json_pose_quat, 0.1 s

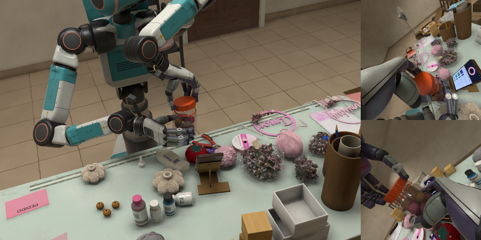R 540 72 170, 9 100 -1, 100 -9 0, 62, tips 14 8 123, 20 87 122, 3 84 123, -13 86 120, -29 85 106. L 535 71 251, 5 -1 -100, 18 -98 2, 60, tips 16 -11 123, 21 -85 123, 4 -85 123, -12 -77 120, -28 -78 107. Camera 1444 -207 876, -78 22 -59, 33 94 -8
{"right": {"position": [0.540, 0.072, 0.170], "rotation": [0.478, -0.523, -0.478, -0.519], "gripper": 0.062, "thumb": [0.014, 0.008, 0.123], "index": [0.020, 0.087, 0.122], "middle": [0.003, 0.084, 0.123], "ring": [-0.013, 0.086, 0.120], "little": [-0.029, 0.085, 0.106]}, "left": {"position": [0.535, 0.071, 0.251], "rotation": [0.007, 0.996, 0.091, 0.022], "gripper": 0.060, "thumb": [0.016, -0.011, 0.123], "index": [0.021, -0.085, 0.123], "middle": [0.004, -0.085, 0.123], "ring": [-0.012, -0.077, 0.120], "little": [-0.028, -0.078, 0.107]}}

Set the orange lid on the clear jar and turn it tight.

{"right": {"position": [0.539, 0.073, 0.171], "rotation": [0.479, -0.523, -0.478, -0.519], "gripper": 0.048, "thumb": [0.018, 0.047, 0.111], "index": [0.020, 0.061, 0.121], "middle": [0.004, 0.074, 0.122], "ring": [-0.013, 0.081, 0.120], "little": [-0.029, 0.087, 0.105]}, "left": {"position": [0.534, 0.072, 0.250], "rotation": [0.009, 0.996, 0.092, 0.020], "gripper": 0.045, "thumb": [0.017, -0.043, 0.113], "index": [0.020, -0.062, 0.121], "middle": [0.006, -0.070, 0.120], "ring": [-0.012, -0.073, 0.120]}}
